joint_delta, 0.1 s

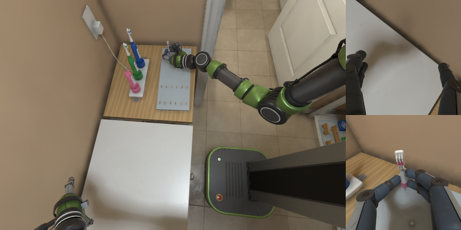R joints 41 -2 88 64 -29 36, 533 -590 53, 52 -77 -37, -83 -56 0, 7, tips 0 -12 145, 12 10 146, -12 13 146. L joints -2 28 85 36 -68 117, 742 134 168, 39 -3 -92, 48 -85 24, 126, tips 0 75 145, 12 -74 147, -12 -74 147. Torso joints 693. Base. Camera 406 29 761, 9 -34 -93, -99 -10 -7

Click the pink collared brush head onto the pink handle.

R500499503496499505493t500508497i500495498m500494498 B500500500
